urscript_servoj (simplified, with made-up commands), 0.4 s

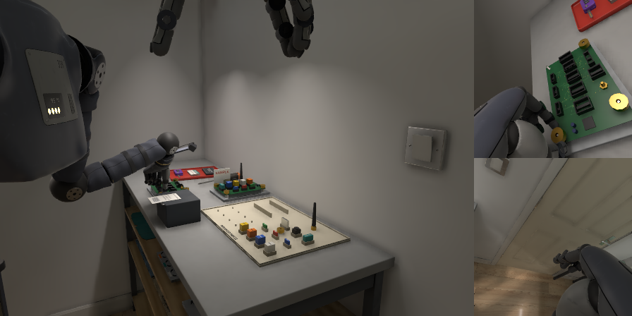R joints 118 73 -77 131 91 -95 58, 401 -271 453, 0 0 -100, 100 0 0, 96, tips 15 -12 123, 21 106 124, 4 106 125, -13 107 122, -28 104 102. L joints -19 12 43 117 -16 -107 80, 185 566 42, 0 0 -100, 56 -83 0, 9, tips 15 -28 125, 16 -62 126, 6 -43 74, -10 -40 66, -22 -39 59. Torso joints 819. Base. Camera 390 -574 414, 6 97 -21, 100 -6 0
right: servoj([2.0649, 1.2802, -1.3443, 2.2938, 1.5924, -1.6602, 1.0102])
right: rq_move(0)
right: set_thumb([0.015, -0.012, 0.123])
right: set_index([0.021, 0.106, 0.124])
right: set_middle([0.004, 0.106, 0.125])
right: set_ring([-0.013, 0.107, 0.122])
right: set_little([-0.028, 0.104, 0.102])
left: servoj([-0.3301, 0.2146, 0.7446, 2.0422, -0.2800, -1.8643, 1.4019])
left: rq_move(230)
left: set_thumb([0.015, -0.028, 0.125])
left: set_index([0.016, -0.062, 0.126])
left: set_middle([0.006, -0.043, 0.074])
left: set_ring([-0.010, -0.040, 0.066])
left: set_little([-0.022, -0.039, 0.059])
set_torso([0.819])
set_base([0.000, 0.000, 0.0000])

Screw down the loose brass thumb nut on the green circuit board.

right: servoj([2.0672, 1.2809, -1.3425, 2.2981, 1.5950, -1.6623, 1.0138])
left: servoj([-0.4122, 0.2270, 0.7408, 2.0770, -0.2018, -1.7726, 1.3412])
left: rq_move(255)
left: set_thumb([0.016, -0.041, 0.121])
left: set_index([0.017, -0.054, 0.122])
left: set_middle([0.006, -0.043, 0.069])
left: set_ring([-0.010, -0.040, 0.061])
left: set_little([-0.020, -0.040, 0.056])
set_base([0.000, 0.000, 0.0003])
